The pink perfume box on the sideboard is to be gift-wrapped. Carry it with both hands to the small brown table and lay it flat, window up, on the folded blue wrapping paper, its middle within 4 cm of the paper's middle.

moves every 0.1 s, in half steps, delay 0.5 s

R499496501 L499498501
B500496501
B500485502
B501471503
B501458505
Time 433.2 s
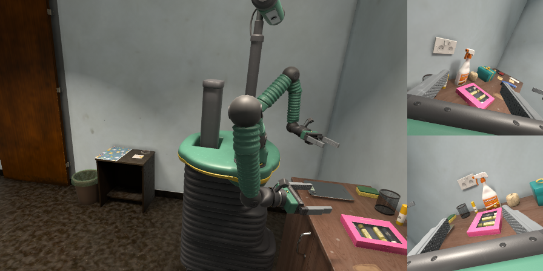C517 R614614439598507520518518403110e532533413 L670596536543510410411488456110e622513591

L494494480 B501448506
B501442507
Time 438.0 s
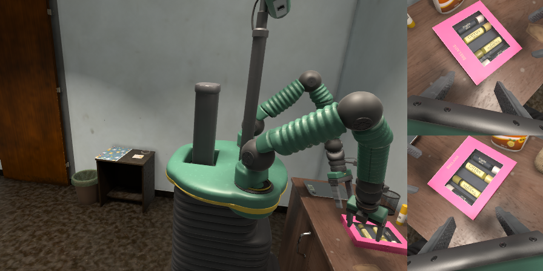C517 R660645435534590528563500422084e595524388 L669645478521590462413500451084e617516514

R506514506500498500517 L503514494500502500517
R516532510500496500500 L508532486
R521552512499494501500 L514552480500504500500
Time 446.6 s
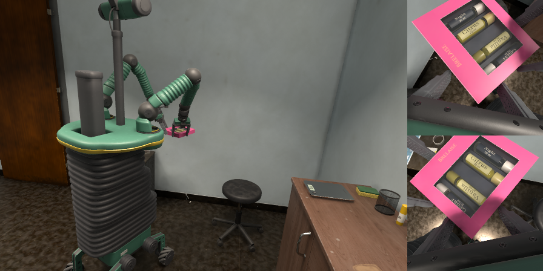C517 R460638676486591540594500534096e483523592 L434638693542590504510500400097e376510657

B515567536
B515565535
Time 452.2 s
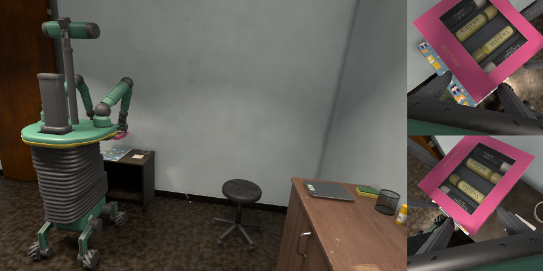C517 R316684770472591530572499570089e355553717 L285690774536591521552500414094e251555734

R490540496e506548503 L508536497e500544500
R489540497e506550503 L507536496e500544500
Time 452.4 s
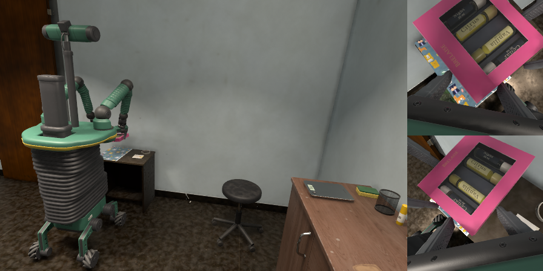C517 R316689770472591530572499570089e355558718 L285695774536591522552500415094e251559734

R490540496e507550501 L508536497e500544500
R490536496e510548498 L508532497e499542499
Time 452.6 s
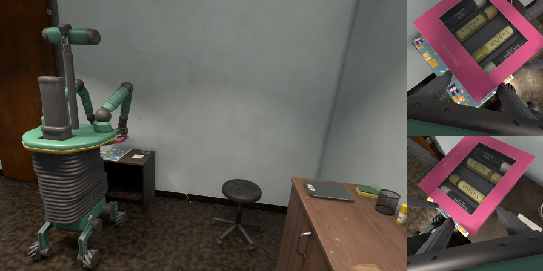C517 R316694770472591530572499570089e354562718 L285700774536591522552500415094e251564734

R490528496e514544494 L508526497e494536497
R490518496e514534494 L508516497e493526496
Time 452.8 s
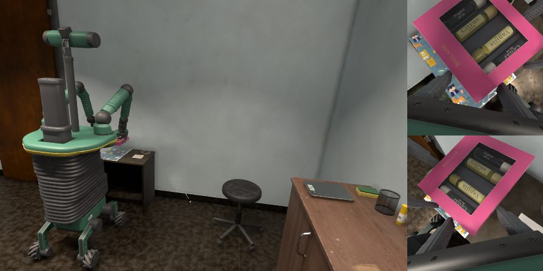C517 R316698770472591530572499570089e354566718 L285704774536591522552500414094e251568734

R489508497e510522498 Le496514499
R489500497e507512501
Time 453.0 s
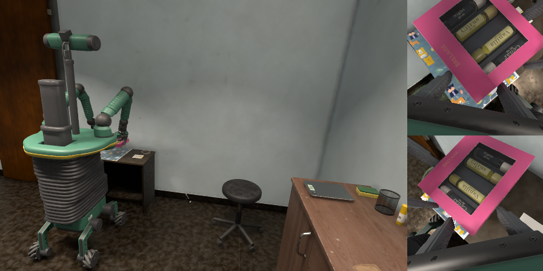C517 R316703770472591530572499570089e354571718 L285709774536591522552500415094e251573734

Re506506503 L508494497
hold
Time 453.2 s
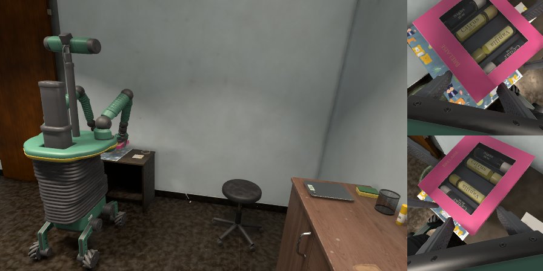C517 R316707770472591530572499570089e355576717 L285713774536591522552500414094e251577733

hold
hold
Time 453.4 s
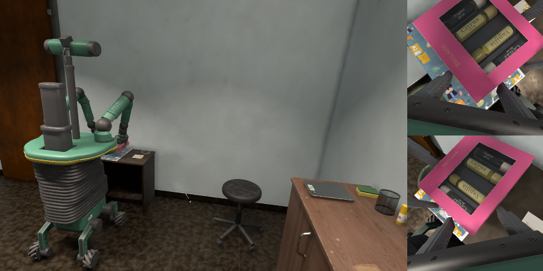C517 R317709770472591530572499570089e355579717 L285715774536591521552500414094e250580733

B501502500
B503510500
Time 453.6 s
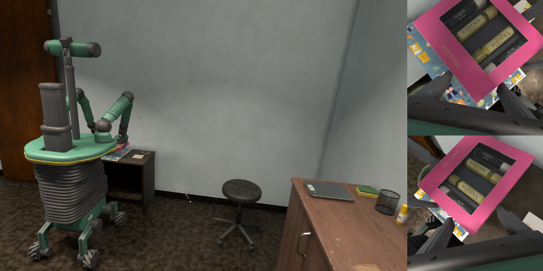C517 R316710770472591530572499570089e356579716 L285716774535591522552500414094e250580733

B506521500
B508526500
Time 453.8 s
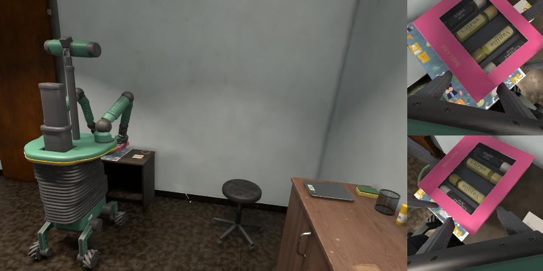C517 R316710770472591530572499570089e356579716 L285716774535591522552500414094e250580733

R480498500501498501497 B506519500
R486496497501498501500
